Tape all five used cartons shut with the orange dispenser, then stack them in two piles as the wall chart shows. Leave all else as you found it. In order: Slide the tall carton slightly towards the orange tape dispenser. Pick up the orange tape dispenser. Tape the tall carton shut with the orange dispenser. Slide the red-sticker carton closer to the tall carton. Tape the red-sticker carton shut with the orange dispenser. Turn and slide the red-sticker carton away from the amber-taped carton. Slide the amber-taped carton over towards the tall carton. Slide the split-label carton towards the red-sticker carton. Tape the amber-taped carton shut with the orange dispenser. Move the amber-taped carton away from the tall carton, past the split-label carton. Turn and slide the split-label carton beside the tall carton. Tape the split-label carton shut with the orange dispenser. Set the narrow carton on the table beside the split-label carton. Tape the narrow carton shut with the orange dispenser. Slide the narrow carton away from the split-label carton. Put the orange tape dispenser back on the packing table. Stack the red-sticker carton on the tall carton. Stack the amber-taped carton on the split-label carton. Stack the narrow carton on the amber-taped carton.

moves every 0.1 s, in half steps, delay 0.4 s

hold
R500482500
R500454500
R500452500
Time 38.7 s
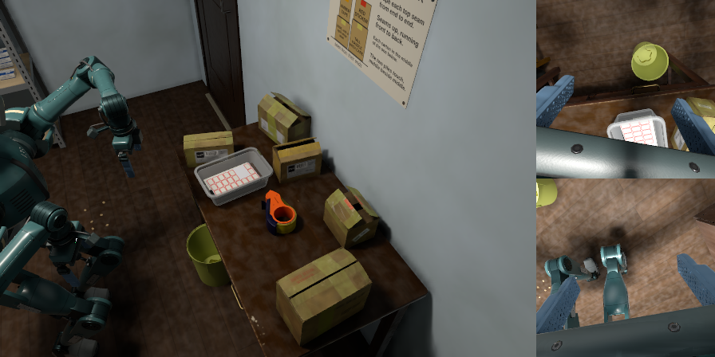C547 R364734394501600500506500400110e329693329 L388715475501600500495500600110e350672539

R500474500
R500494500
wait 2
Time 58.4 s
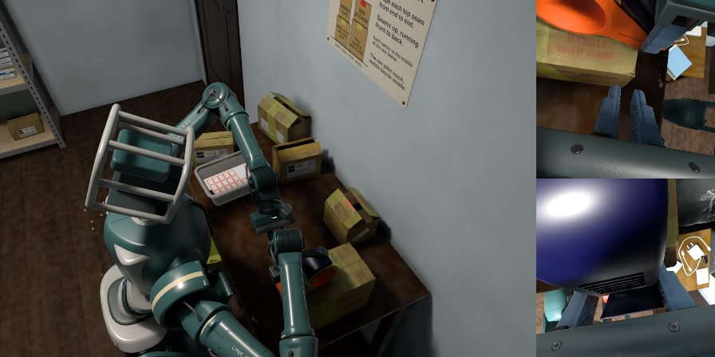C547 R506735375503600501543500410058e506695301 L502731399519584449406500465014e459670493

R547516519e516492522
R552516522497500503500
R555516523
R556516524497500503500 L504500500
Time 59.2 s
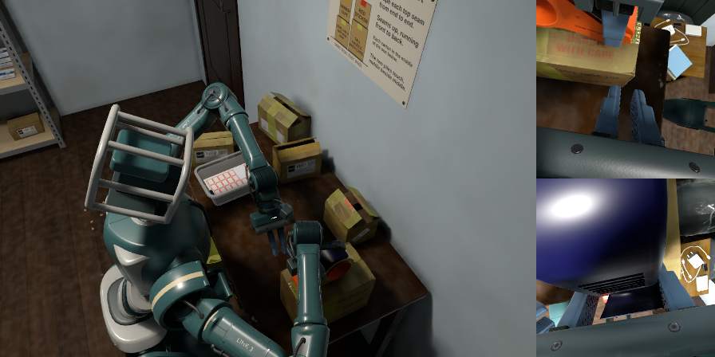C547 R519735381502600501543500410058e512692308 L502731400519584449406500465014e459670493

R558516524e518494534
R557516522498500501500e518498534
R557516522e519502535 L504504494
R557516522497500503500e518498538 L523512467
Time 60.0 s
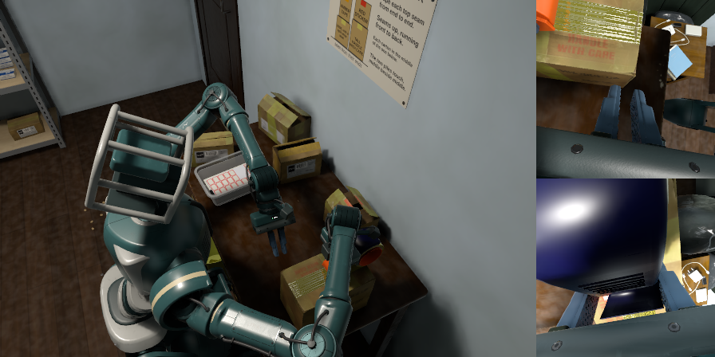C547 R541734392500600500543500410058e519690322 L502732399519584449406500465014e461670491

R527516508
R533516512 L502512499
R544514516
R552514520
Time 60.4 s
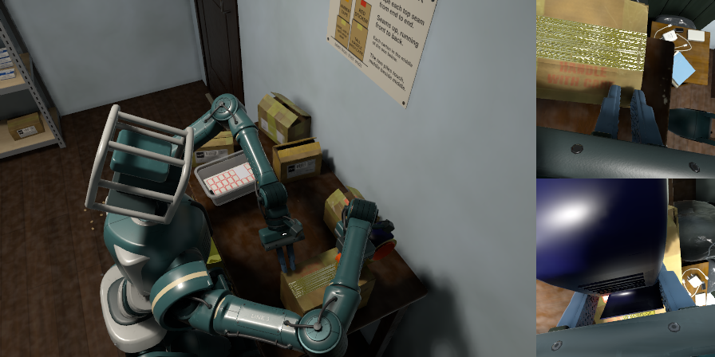C547 R549734396499600500543500410058e522690328 L508738389519584449406500466014e467674483

R553514519498502501500
R552514520
R548504521501500497500
R532502515506500484500
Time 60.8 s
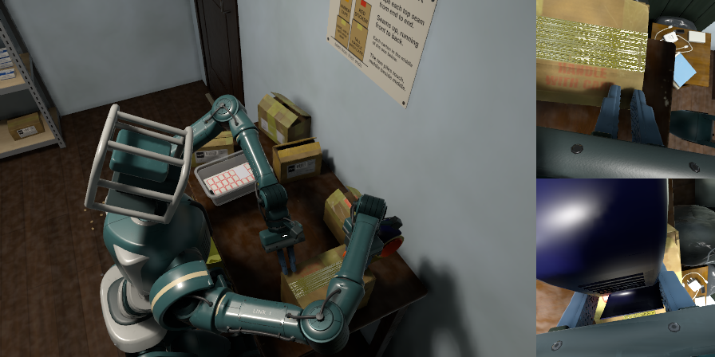C547 R554734398498600500543500410058e523690332 L508738389519584449406501466014e467674483

R513502505514500470500
R504502498518500464500
R499504498518500464500
R500506500516500465500e482504442
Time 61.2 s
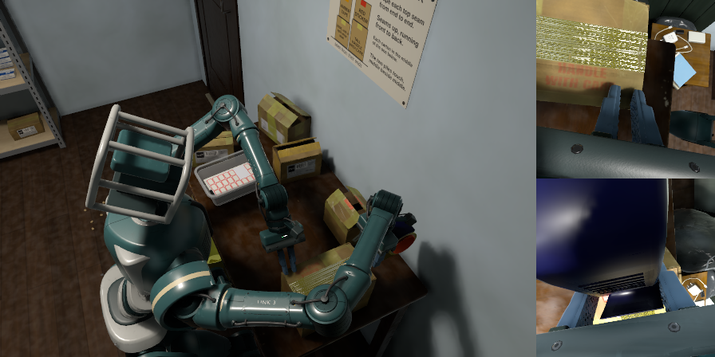C547 R565736403498600499543500410058e525691340 L508738389519584449406500466014e467674483

R499504498516500465500
R499504498517498467500
R500504500514498470500
R500502500509500481500
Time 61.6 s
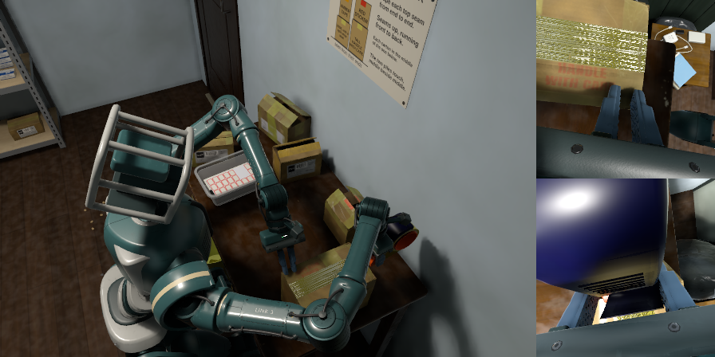C547 R566737403523597510542500409058e522692328 L508738389519584449406500466014e467674483

hold
hold
hold
R503480501 L500486500
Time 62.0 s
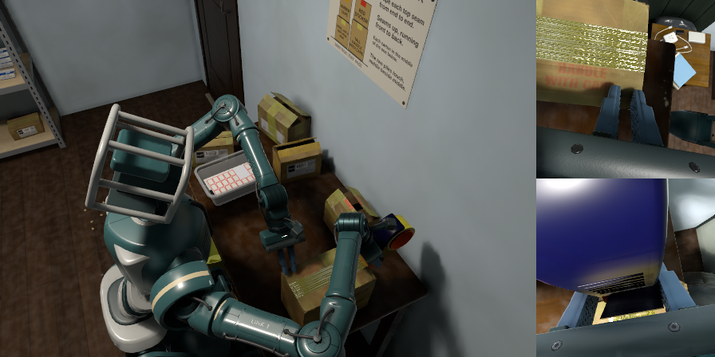C547 R566738403542589519543500410058e520694321 L508738389519584449406500466014e467674483

R505458502 L504464505501498502509
R506442504 L522454526500490500500
R503446503500500500500 L542466554500480500522
R503468503 L562486576500472500500
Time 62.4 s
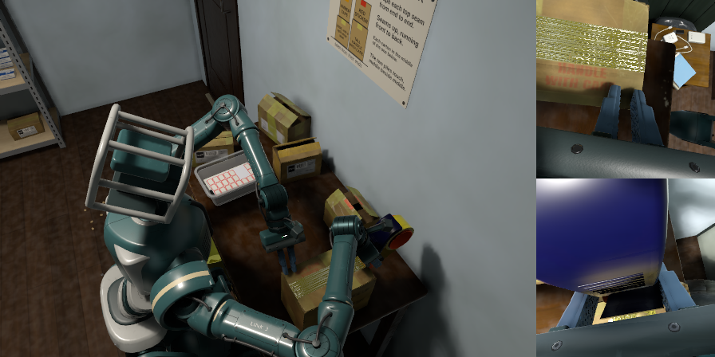C547 R565738403545587521542500409058e519694320 L508738389519584449406500466014e467673483

R501488502 L574502589500468500517
Re497492499 L579508595500466500500e484502530
L579510597500464500516
L577510598502464499500
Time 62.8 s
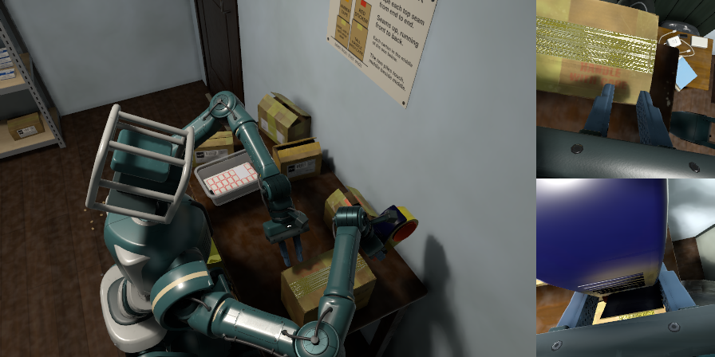C547 R566728403545587521542500409058e519691321 L513731395522584450409500459031e464672486

L577510598502464499517
L577510596500464500500
L577510596500464500517
L577510596502466499500
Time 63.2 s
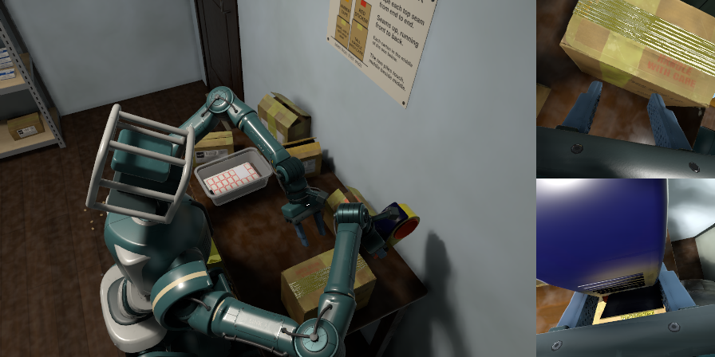C547 R566726403545587521543500409058e519689321 L531732416535584458423499436061e461673494

L577508596501466497517
L575510597501464497500
R500500500 L571510592500466500500e518520486
L545506557500478500500
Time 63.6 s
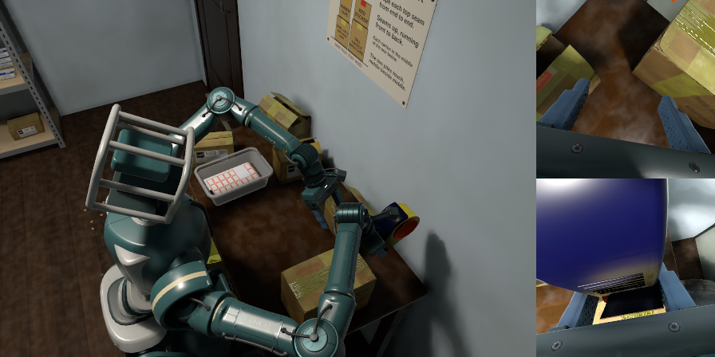C547 R567727403544587521543500409058e519689321 L547734437544584468442500418087e462677496

L517500521
hold
hold
L500520500
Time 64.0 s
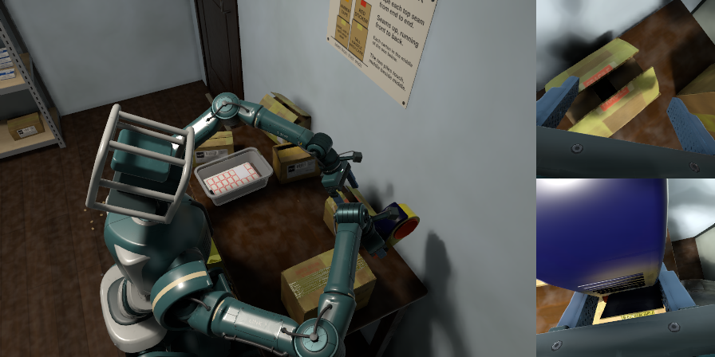C547 R567727403544587521543500409058e519689321 L561736454550584479461500408100e464680495

L500538500
L498548501
L498544501
L498546501
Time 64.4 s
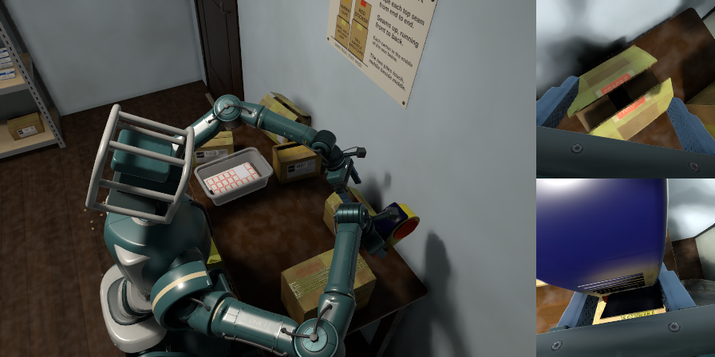C547 R567727403544587521543500409058e519689321 L563736457551584481465500406100e465681494

L498544501
L498540501
L497532499
L484520494500492500500
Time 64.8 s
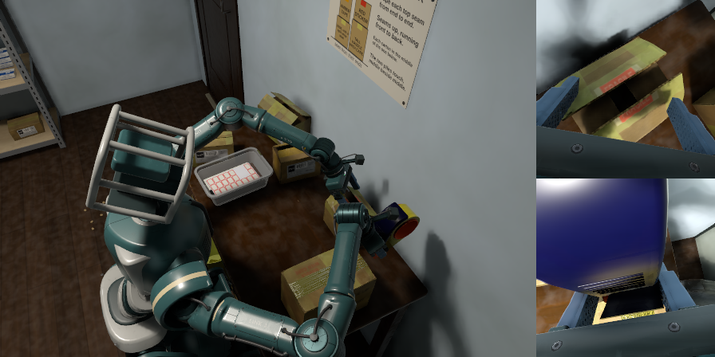C547 R567727403544587521543500409058e519689321 L563746457551584481465500406100e466685495

L467514488501480502500
L441514479502466504500e483436479
L423514471502456504500e480430472
L414514471500452504500e483440470
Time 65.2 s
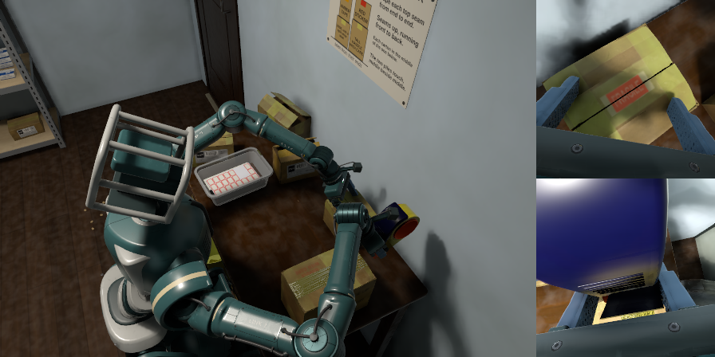C547 R566727403545587521543500409058e519689321 L563752457552583481465500406100e467687495

L417514472500452504500e487458475
L432514476501460502500e496482486
L449514482501470502500e500498496
L469514489500484504500e504506500
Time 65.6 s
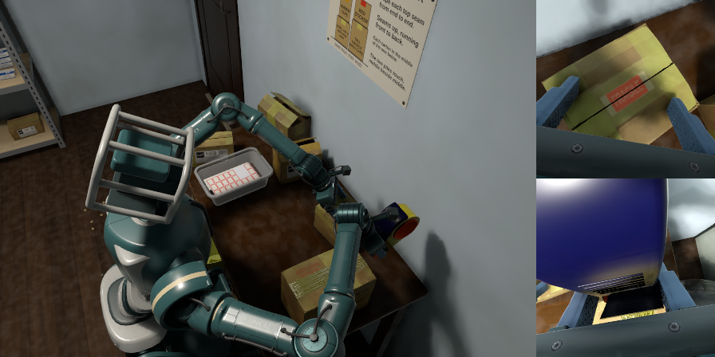C547 R566727403544587521542500409058e519689321 L551752453555583494490500400100e462672491

hold
hold
hold
L495488498
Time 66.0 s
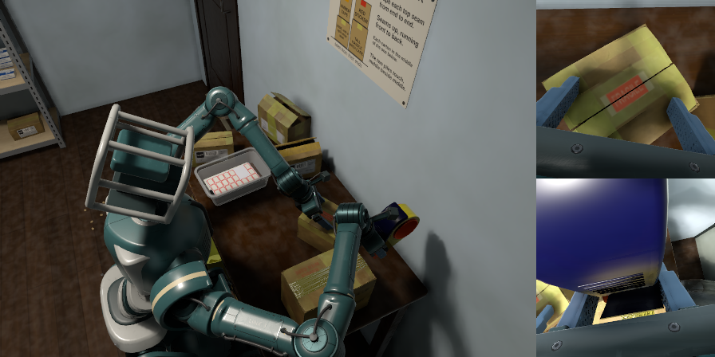C547 R566727403545587521543500409058e519689321 L539752449556583509516500401100e461669489

R498494505501504502500 L495460498
R474466530501524513500 L496426500
R448434558503548523500 L485416500500498500487
R434424575503558527500 L451436501500494500500e454454508
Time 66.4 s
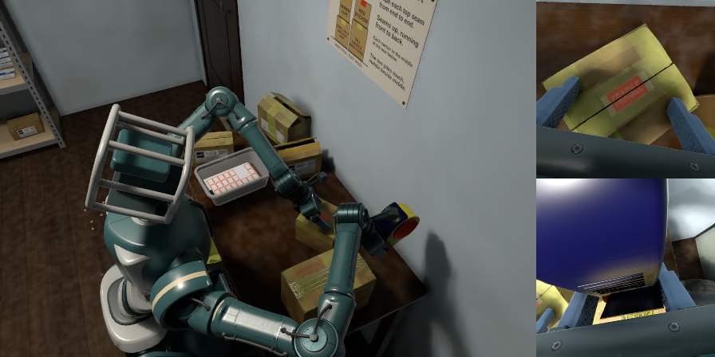C547 R566727403545587521543500409058e519689321 L538752449555583509517500401100e461669489

R431438579503558527500 L416462500500492500475e444450510
R430464581502554525500 L392482500500490500500e439452515
R432492587503550523500 L385488500500488500479e440458512
R434524590502546521500 L392496495500488500500e448464504
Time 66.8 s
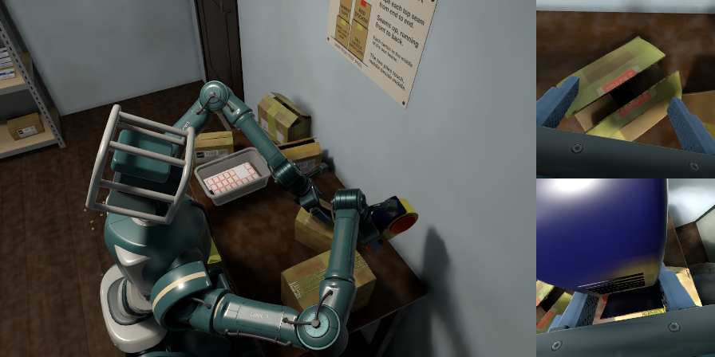C547 R562720409540591515526504404058e521684330 L536740448554584509517500401098e457664491

R434546592501542519500 L410502487501488502473e464472491
R433560595501540519500 L448518470499486503500e501482465
R434564597503538518500 L487532453498482501464e540494440
R436564596503538518500 L526550437500480500500e573512415
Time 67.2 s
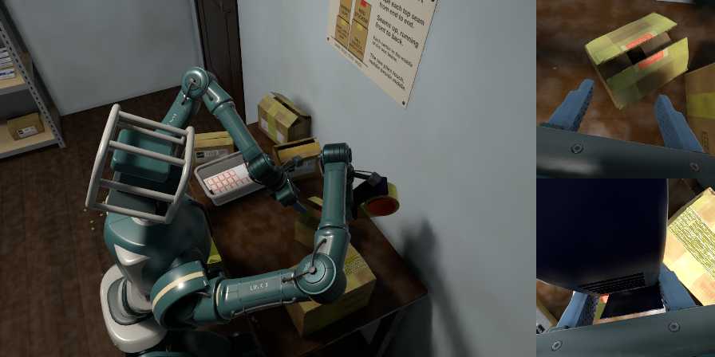C547 R545713428523597502481506402058e521676357 L513734448554583513525500403060e442653493

R439558588502536516500 L548554432500482500500e582526410
R461538557502522510500 L536536452500490500500
R487512521502508504500 L514512481
hold
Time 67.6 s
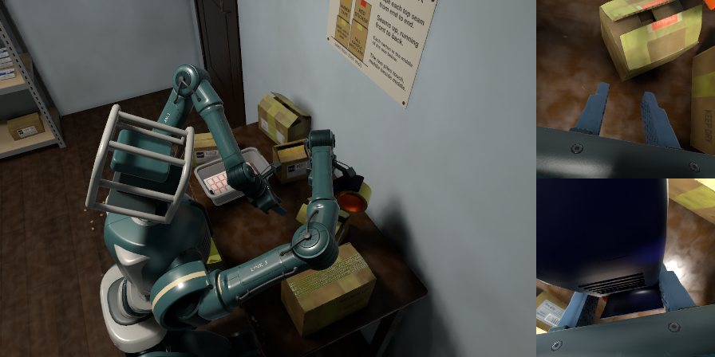C547 R532725448509600498454502411058e519680378 L505739441551584519535500406028e448651482

R499498498
L501500502
hold
L501500502
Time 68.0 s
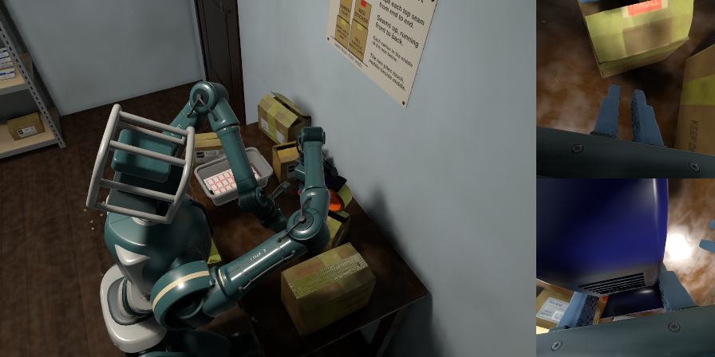C547 R525732458502600498442500419058e518683385 L511745433550584523541500409015e455654474

L502500504
hold
hold
hold
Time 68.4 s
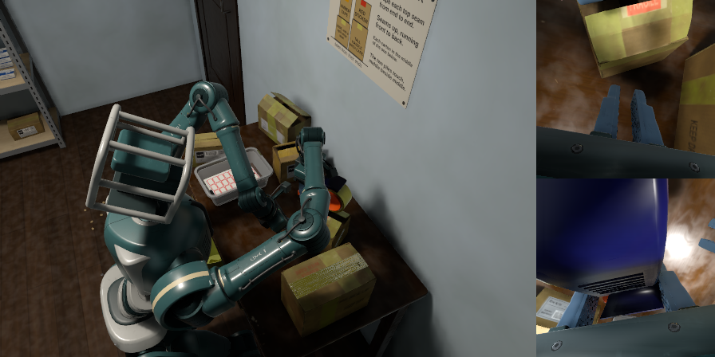C547 R525732458502600499442500419058e518683384 L511745434550584522541500409015e455654474

R488518507
R476538514
R476550514499502498500
R485548511
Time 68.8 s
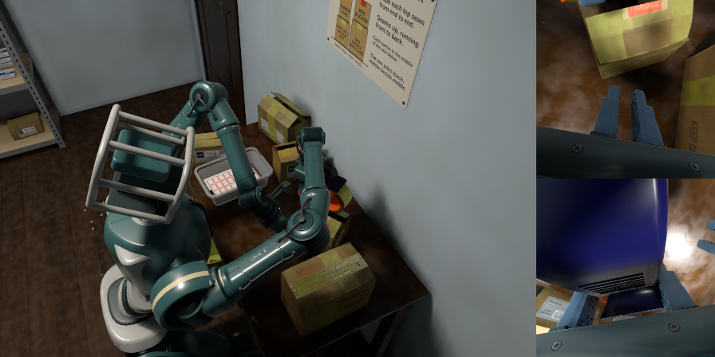C547 R525732458502600499442500419058e518683384 L511745434550584522541500409015e455654475

R493548503
R496548502e504514498
R500536500
R500522500
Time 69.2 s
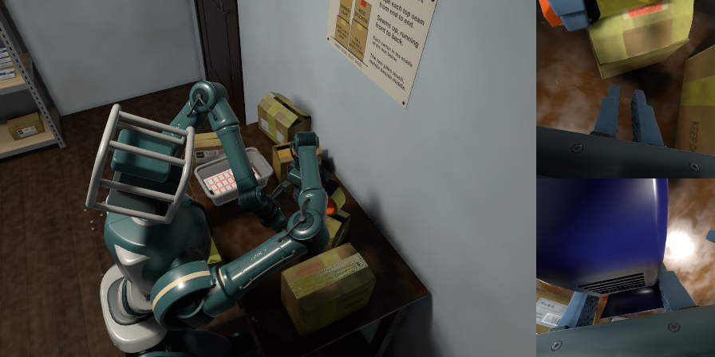C547 R521741461502600498441500419058e518687386 L511745434550584522541500409015e455654475

R500510500
hold
hold
R505510496 L496500500
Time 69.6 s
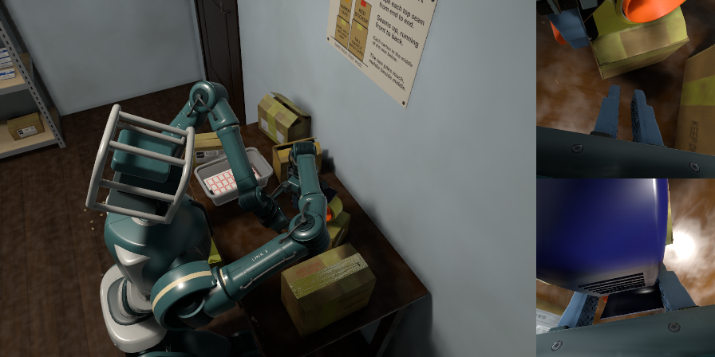C547 R520748461502600499441500419058e519689387 L511745434550584522541500409015e455654475

R508514494 L493502499
R513516490 L494502500
R520516485501500502500
R529514477
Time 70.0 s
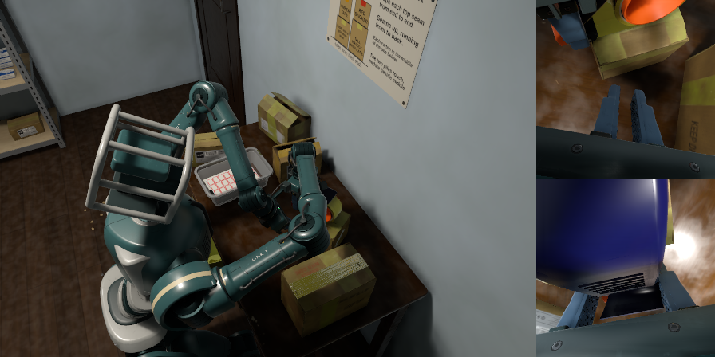C547 R520748461502600499441501419058e519690387 L511745434550584522541500409015e454654475

R540514470
R544514466499500503500
R546514466500500504500 L508502508
R548514465 L541512546
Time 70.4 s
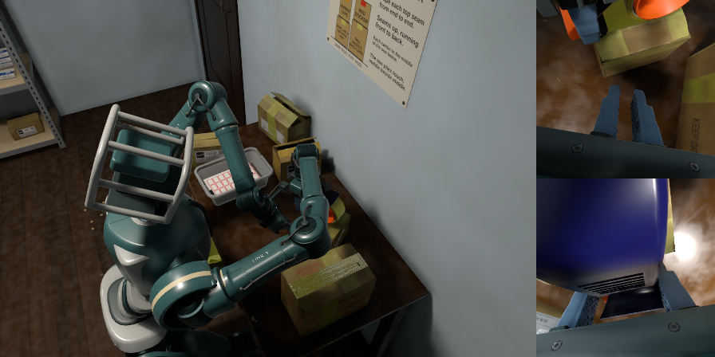C547 R524748458502600500441501419058e520690384 L510745434550584522541500409015e454654475

R547514463501500502500 L571524583
R547514463 L562538576
R547514463 L535544542
R539512469498500501500 L514530514
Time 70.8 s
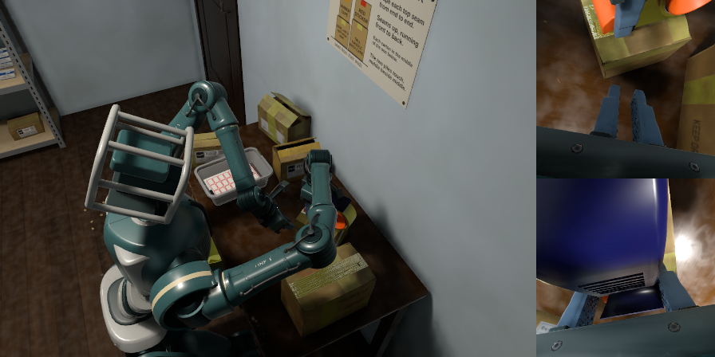C547 R532748452500600501441501419058e523691378 L513746437550584522541500409015e455655477

R529512477 Le504502494
R534512473499500503500
R544510464 L501510502501500502500
R552510459
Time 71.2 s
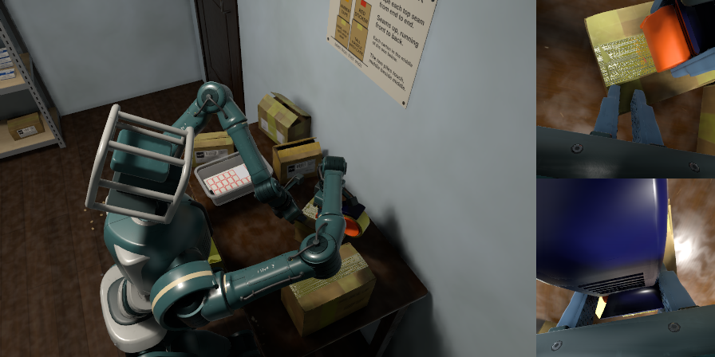C547 R541748446500600502442501419058e525692372 L521752448550584522541500409015e458661483

R552508459
R552508459498502501500
R549506462497502499500
R534502477490500487500
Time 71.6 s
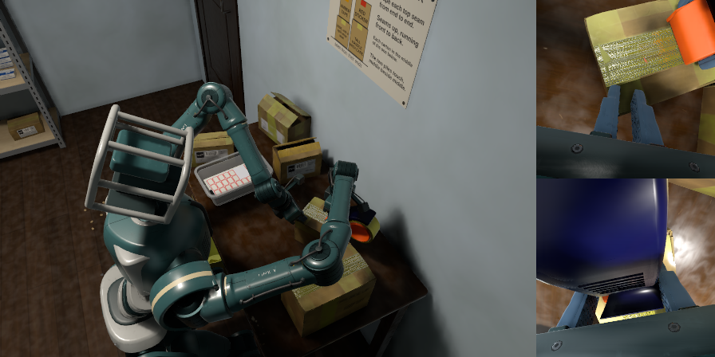C547 R547748442499600503442501419058e525693369 L521752448550584522541500409015e458661483

R514502492480500474500
R501502502476500469500
R501502502475500467500
R501504502478500468500
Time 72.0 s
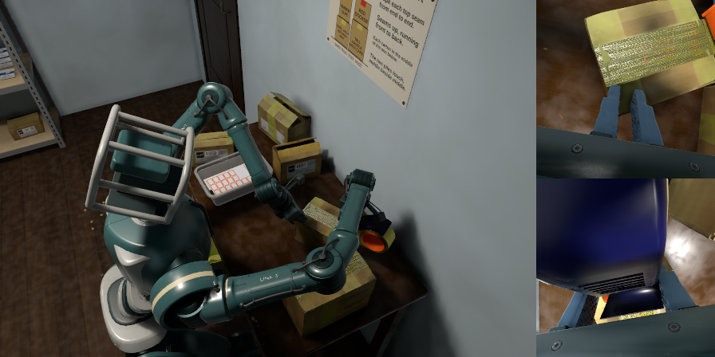C547 R557749434498600501441500419058e527695365 L522752448550584522541500409015e458661483

R499504503478500468500e484476535
R497504503477500471500
R499504503480498474500
R500502500487498484500
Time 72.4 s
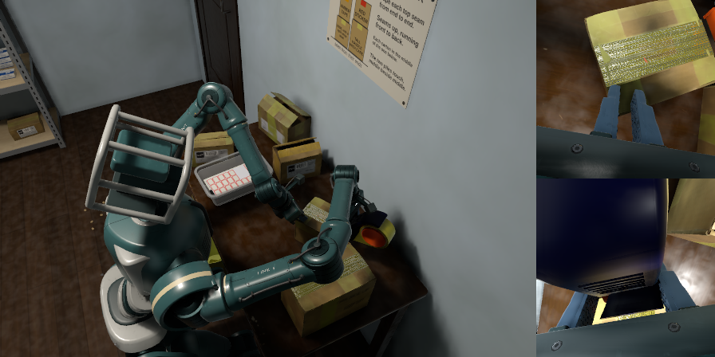C547 R557750434523596484441500419058e524690371 L522752448550584522541500409015e458661483

R500500500496500495500
R501500502
hold
hold
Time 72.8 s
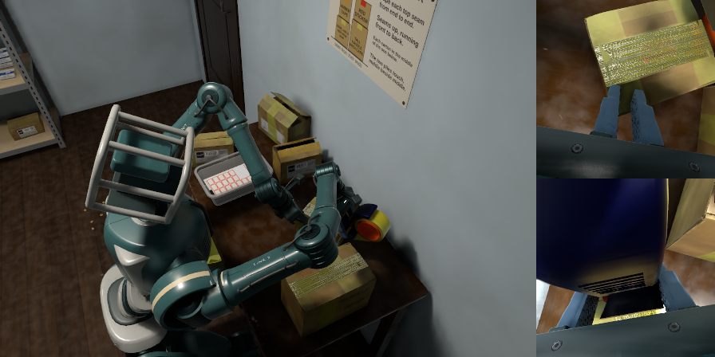C547 R557751434539588472442500419058e522688377 L522752448550584522541500409015e458661483

hold
R501502502
hold
R501502502
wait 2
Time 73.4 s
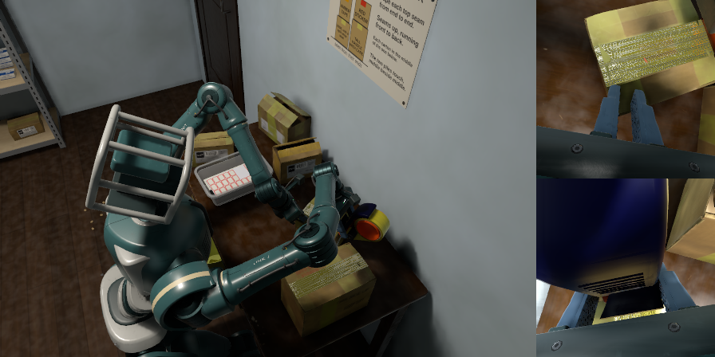C547 R557751434540587472441500419058e522688378 L522752448550583522541500409015e458661483

R505460496
R509418490 L499504503
R516390476 L499482503
R521388463 L501458502500504500509
R524384453 L510450498500522500500
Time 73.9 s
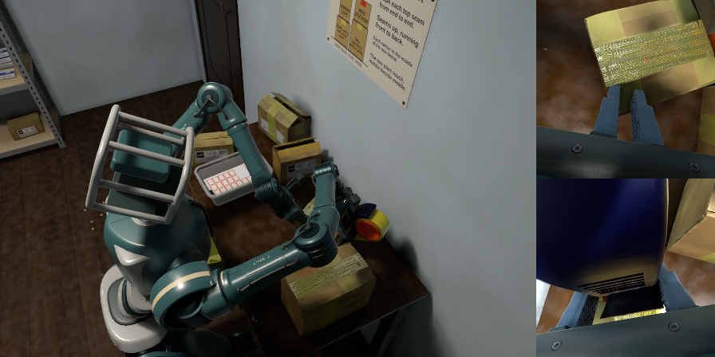C547 R557751434539587471441500419058e522688378 L522752448550583522541500409015e458661483

R522384450 L516464498500544500516
R524386449 L523486499500562500500e479516559
R523394451 L526500500500570500517e483530563
R515432468 L528504499500574500500e489542567
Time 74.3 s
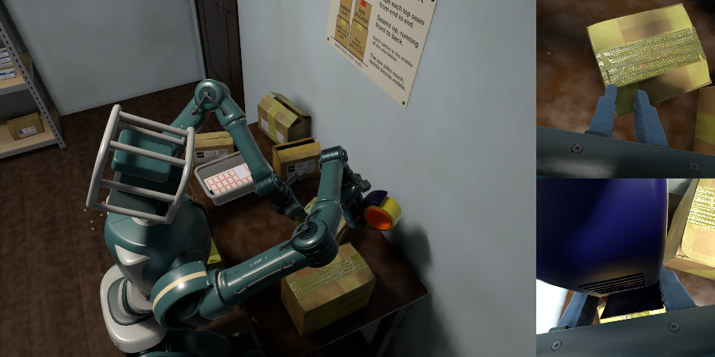C547 R561726427540587472442500419058e519676371 L522746448551584519535500406024e454659486

R504476490 L525504498500576500516e492558570
L523504499500576500500e500590578
L523504499500576500516e507616575
L520506502500576500500e513610551
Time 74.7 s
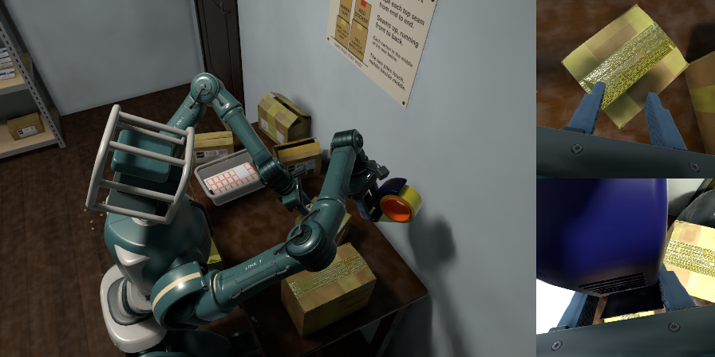C547 R565705418540587472442501419058e516669364 L528744448554584493488500401049e450664499

R500500500 L520506502500578500517
L519504503499578498500
L519502503499578498517
L517504504501576497500
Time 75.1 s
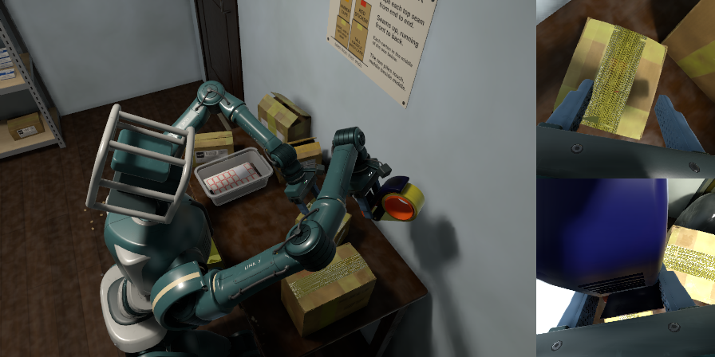C547 R565705418540587472442500419058e516669365 L532745448543584467439499421074e452685513

L516504502501572497500
L510502502499546498500
hold
hold
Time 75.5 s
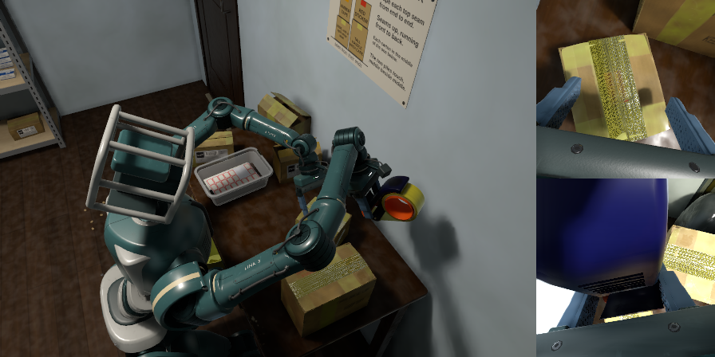C547 R565705418540587472442500419058e516669365 L536745449522584450409499459100e456696513

L500500500502500499500
hold
L500504500
L504516500
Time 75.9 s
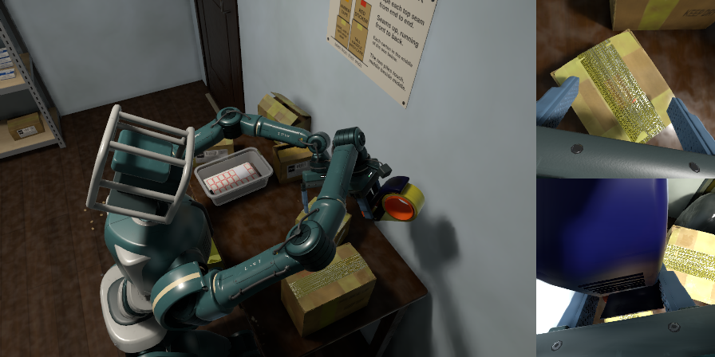C547 R565705418540587472442500419058e516669365 L538746449508583445401500485100e463702506

L506530500
L506536498
L502532499
L508518499500492500500
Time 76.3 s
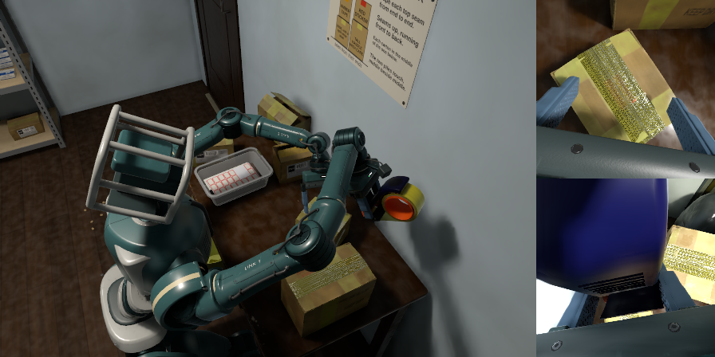C547 R565705418540587472442500419058e516669365 L538747449509584446401500485100e463702506

L519510499500480500500
L533510495501466502500
L541510494501456502500
L547510493501450502500
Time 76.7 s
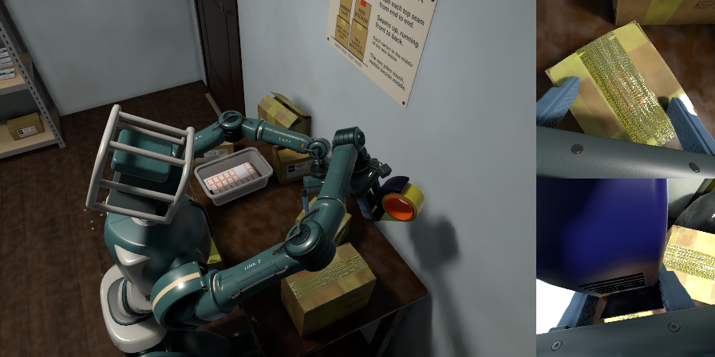C547 R565705418540587472442500419058e516669365 L539752449509584446401501484100e464705506

L548510495501450502500e510476483
L547510493501450502500e512472478
L547510493501448502500e514472472
L547510493501448502500e517476467
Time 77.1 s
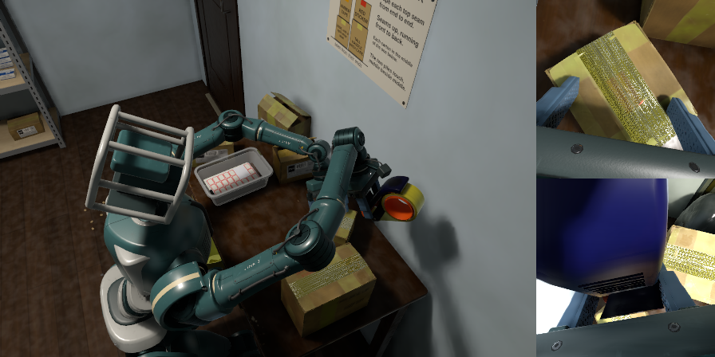C547 R565705418540587472442500419058e516669365 L547752448524583450410500456100e465703504

L548510495501448502500e519478462
L548510495501448502500
L545508494500450500500
L537508495500460500500
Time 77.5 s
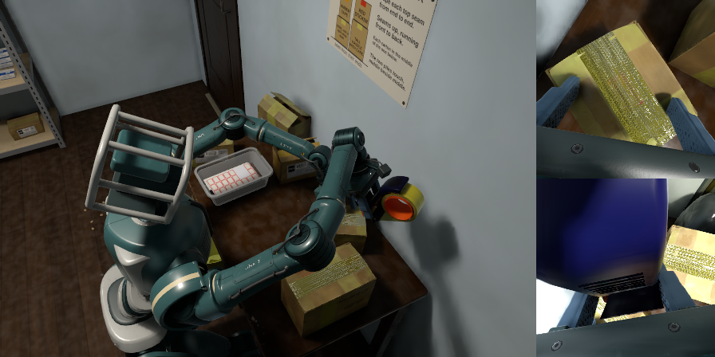C547 R565705418540587472442500419058e516669365 L556752446540583462431500428100e467697499

L529508497500470500500
L517508499501482502500
hold
hold
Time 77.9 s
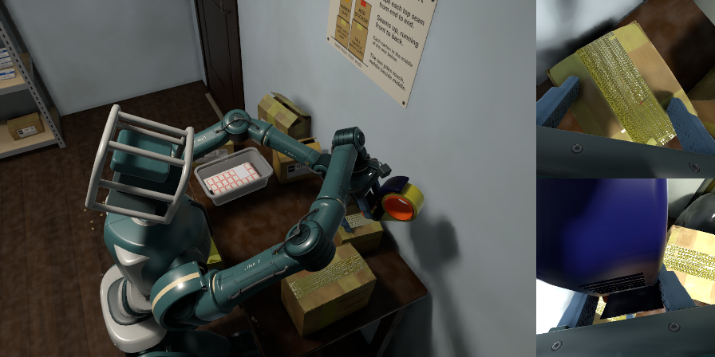C547 R565705418540587472442500419058e516669365 L565752445550583477457500410100e471693490

hold
R502470499 L500482504
R502442499e478472516 L495456513501496502495
R498424501e472466522 L476444547500488504500
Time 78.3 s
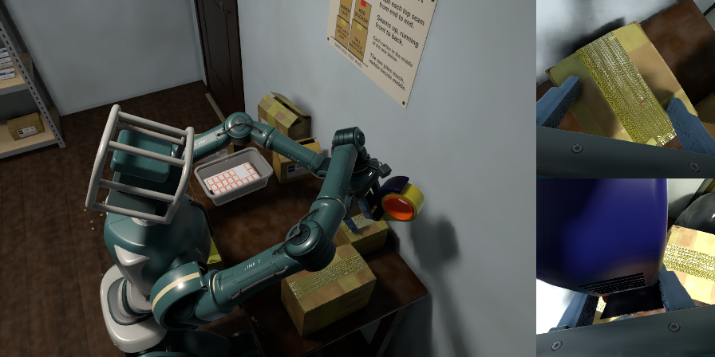C547 R565705418540587472442500419058e516669365 L567752444551584481464500407100e473692487

R496428502e473468524 L452454583500482506490
R499456503e481480517 L443466608499476509500
L439470614500474511495
R502498499 L438472612501474513500
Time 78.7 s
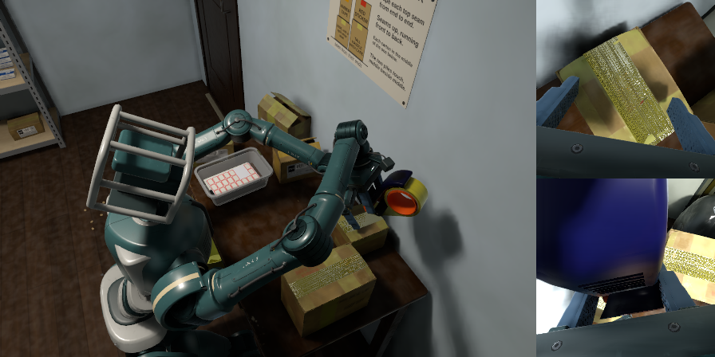C547 R565698418539587472442500419058e514666366 L566746446551584482466500406096e472690488

L438474612501476513494
L437480613500476511500
L435486616500474511495e438484548
L437494615500474511500e442488542
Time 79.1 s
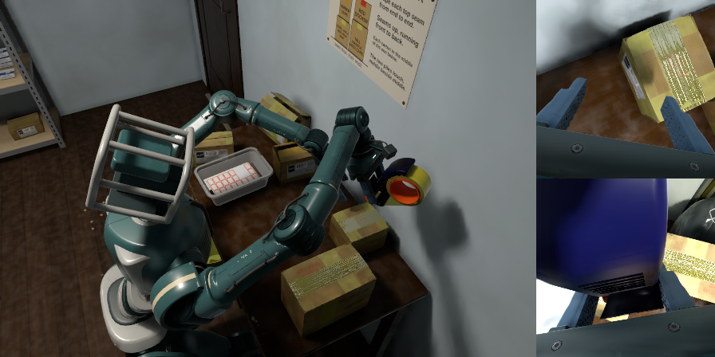C547 R565690418540587471442500419058e510662369 L553738471547588491485498401085e458680503

L437500615501474513495e444496538
L435506616501474513500e446502536
L435508616500474511494e448504532
L435508616500474511500e449514534
